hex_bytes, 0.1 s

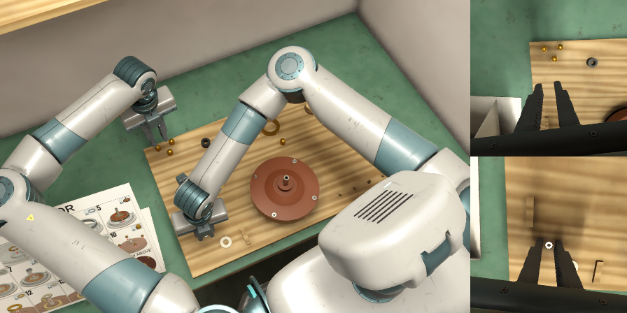R -110 1101 328, 0 100 0, 95 0 33, 21. L -226 951 541, 0 100 0, 86 0 50, 21. Base. Camera 1128, -2 89 45, 100 3 0

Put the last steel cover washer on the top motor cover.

800800800800800800D66800800800800800800D63800800800
